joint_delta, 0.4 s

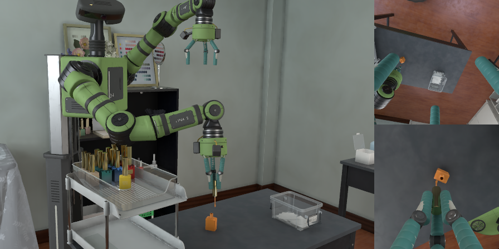R joints 54 32 -40 75 40 -105 -115, 575 -307 141, 9 -18 -98, -70 -71 7, 13. L joints 139 -2 -120 54 -34 99 -133, 477 -9 501, 0 0 -100, 0 100 0, 102. Torso joints 742. Camera 715 -1406 520, -20 96 -17, 98 21 2

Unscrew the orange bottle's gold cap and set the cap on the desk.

R524485293592363509392495 L500501500503500498501500 T501
